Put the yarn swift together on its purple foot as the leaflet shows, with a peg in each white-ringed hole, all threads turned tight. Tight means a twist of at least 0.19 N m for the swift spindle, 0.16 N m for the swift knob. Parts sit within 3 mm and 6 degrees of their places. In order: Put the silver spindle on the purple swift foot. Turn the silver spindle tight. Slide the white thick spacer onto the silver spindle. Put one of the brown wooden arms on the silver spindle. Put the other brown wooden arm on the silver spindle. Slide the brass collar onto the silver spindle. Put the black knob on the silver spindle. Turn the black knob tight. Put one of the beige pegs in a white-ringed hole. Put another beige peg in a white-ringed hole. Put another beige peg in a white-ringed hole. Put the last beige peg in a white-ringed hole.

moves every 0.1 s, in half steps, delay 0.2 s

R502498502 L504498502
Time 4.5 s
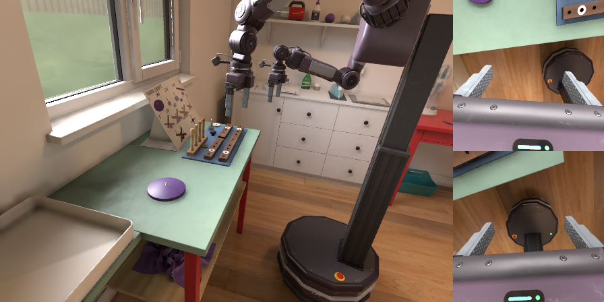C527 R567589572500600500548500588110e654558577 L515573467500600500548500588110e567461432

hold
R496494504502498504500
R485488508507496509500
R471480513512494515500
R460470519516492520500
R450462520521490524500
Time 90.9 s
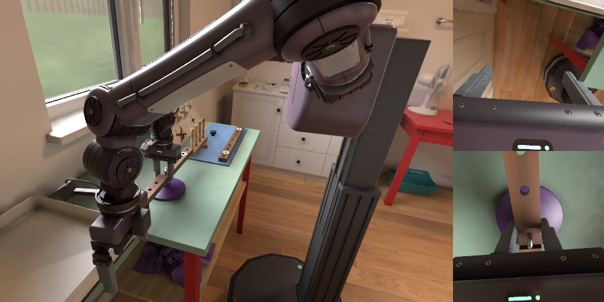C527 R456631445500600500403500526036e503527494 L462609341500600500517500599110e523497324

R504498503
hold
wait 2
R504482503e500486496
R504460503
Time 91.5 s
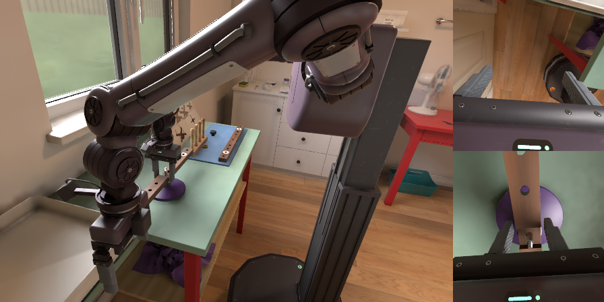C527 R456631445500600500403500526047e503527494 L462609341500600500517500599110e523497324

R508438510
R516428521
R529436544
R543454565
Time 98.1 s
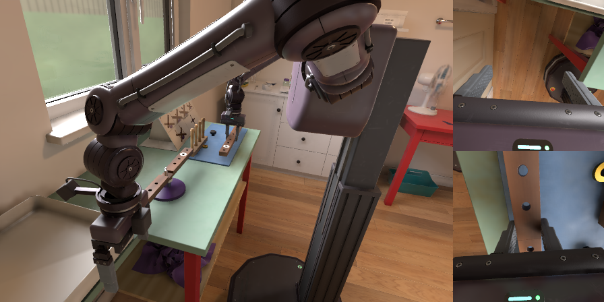C527 R517633545500600500403500523035e575526571 L462609341500600500517500599110e523498324

R473422451502476499500
R468426442500470500500
R464432435500466500500
R459438426500462500500e420472487
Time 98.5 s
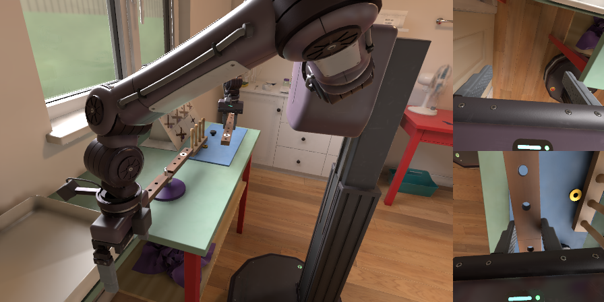C527 R512616536500600500400500508035e574523571 L462609341500600500517500599110e522498324

R458450420500460500500e408454478
R455464418500458500500e402442467
R453474414500456500500e400440455
R454482416500456500500e404452446
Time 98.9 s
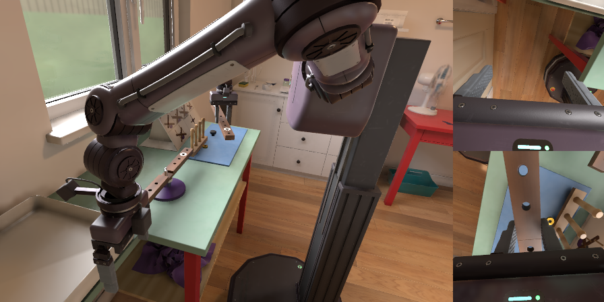C527 R503603519500600500403500478035e557517568 L462609341500600500517500599110e522498324

R454490416500454500500e408472441
R452496417498454501500e415484437
R454500416498456501500
R453500414499456503500
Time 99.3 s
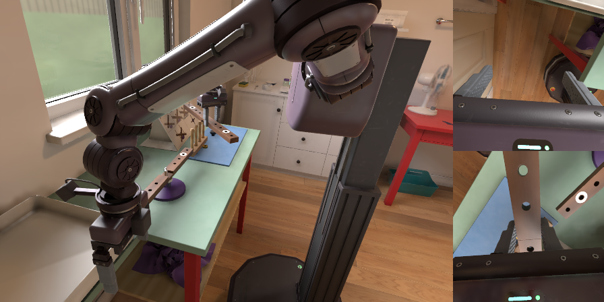C527 R492600500501600500417501445035e536506557 L462609341500600500517500599110e523498324

R453500414499456503500
R454502416501456502500
R455504418500456500500e445496412
R456508419498458501500e454496411
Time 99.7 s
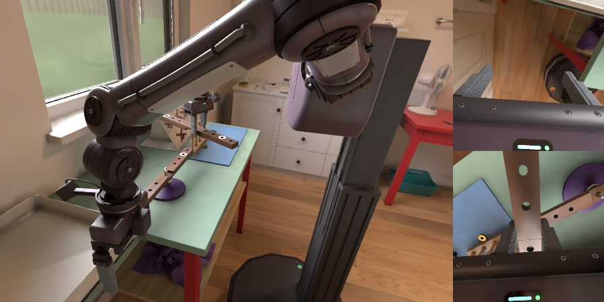C527 R479601478500600500444500417035e516505536 L462609341500600500517500599110e523497324

R458518427499462503500
R467530440499468503500
R482534467499482503500e479530457
R495530491499494503500e489532483
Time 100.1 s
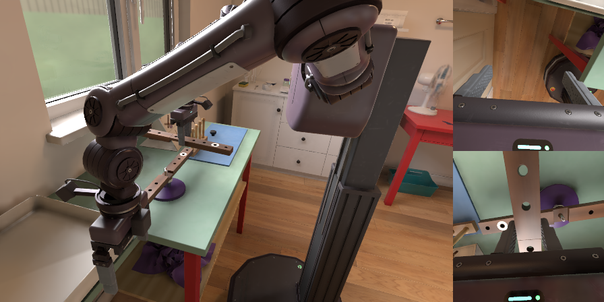C527 R470606461501600500472500404035e508506518 L462609341500600500517500599110e523498324

R501516502
R502504504500500500500
hold
hold
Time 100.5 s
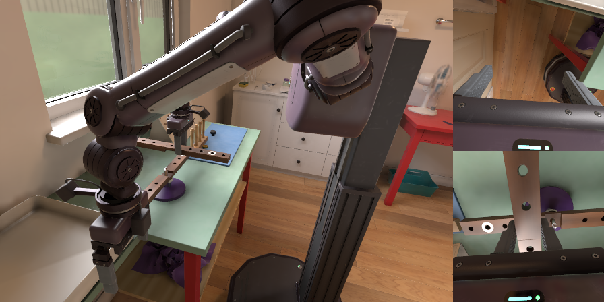C527 R469610460500600500474500403035e506510517 L462609341500600500517500599110e523498324

hold
hold
R505498504
R506498506
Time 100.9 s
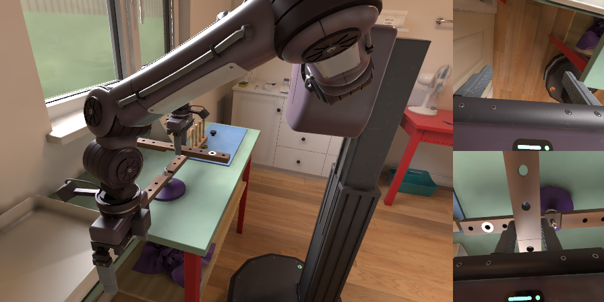C527 R468611460500600500474500403035e506510516 L462609341500600500517500599110e523498324

hold
hold
hold
R497502481
R491510459
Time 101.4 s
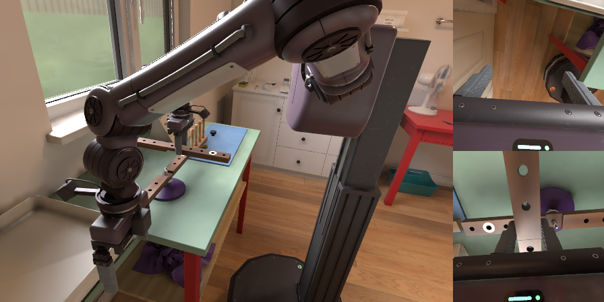C527 R469611460500600500474500403035e506510517 L462609341500600500517500599110e523498324

R488518445
R486524441
R492536461499500503500
R499546485
